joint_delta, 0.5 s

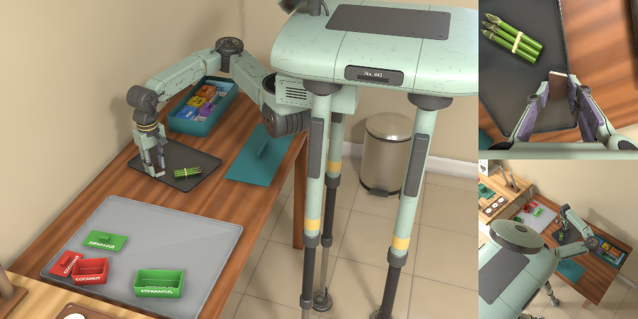R joints 47 97 -87 121 -82 89 -80, 629 97 32, 0 0 -100, 44 90 0, 33. Torso joints 565. Base. Camera -110 1132 961, 32 -74 -60, -93 -36 -5

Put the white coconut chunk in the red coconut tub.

R463533536479547517597497 B500500500
